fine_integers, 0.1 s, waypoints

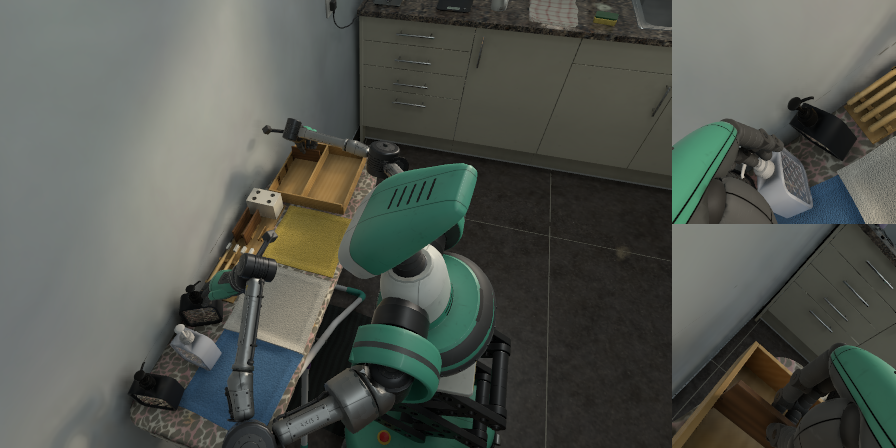R 599 -628 829, -2 -9 -100, 9 -99 8, 0, tips 15 39 124, 21 55 125, 4 54 125, -13 52 122, -27 51 109. L 485 120 993, 0 0 -100, -100 0 0, 96, tips 15 12 123, 21 -106 124, 4 -106 125, -13 -107 122, -28 -104 102. Base. Camera 48 551 1903, 23 -61 -76, -95 -30 -5
59865,-62831,82931,30539,1380,-371,8,1485,3937,12399,2108,5498,12523,411,5393,12507,-1303,5248,12179,-2727,5057,10855,48512,12006,99253,-22217,22207,10,9600,1511,1201,12309,2106,-10568,12422,400,-10623,12529,-1251,-10688,12155,-2812,-10443,10219,0,0,0

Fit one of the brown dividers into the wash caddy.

59874,-62819,82342,30537,1528,-241,0,1311,6447,11279,1980,3838,11752,408,4768,12192,-1168,4938,11986,-2720,5043,10850,48563,12017,99220,-22218,22208,11,9600,1510,1201,12308,2106,-10568,12422,400,-10623,12529,-1251,-10688,12155,-2812,-10443,10218,-1,3,2
